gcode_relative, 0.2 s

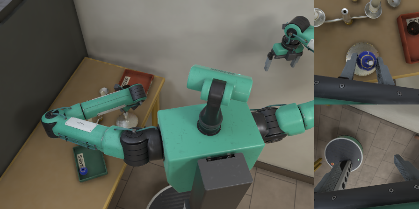R 354 -416 1231, 0 0 -100, 0 -100 0, 110. L 471 273 942, 35 32 -88, 69 -73 1, 38. Base. Camera -460 257 2207, 58 -9 -81, -17 -98 -1

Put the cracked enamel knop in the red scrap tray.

T2 G91 G1 X0.4 Y0.2 Z16.5 A0.0 B0.0 C0.0 S31.9
